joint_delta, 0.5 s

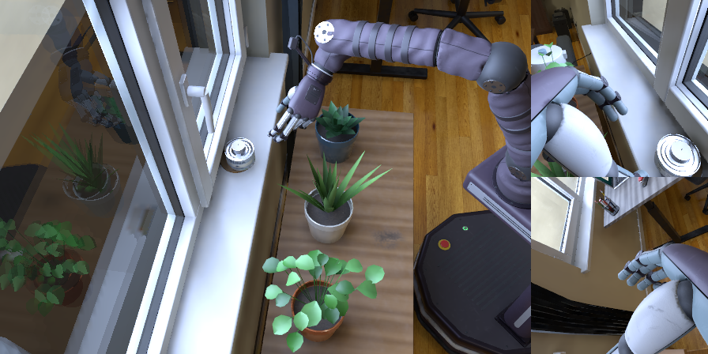R joints 43 -37 60 133 39 12 73, 491 -74 500, 62 73 -28, 60 -68 -43, 114, tips 15 -24 137, 21 109 141, 4 109 141, -13 110 136, -28 111 118. L joints 7 11 -23 81 118 -68 -49, 501 639 421, 40 37 -84, 68 -73 0, 70, tips 15 0 140, 24 -84 141, 7 -85 141, -9 -32 69, -23 -32 62. Torso joints 542. Camera -222 1133 1437, 49 -30 -82, -59 -81 -5

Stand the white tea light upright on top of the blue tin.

L497494501506496498506499t500499500i500501500m500500500r500500500l500500500
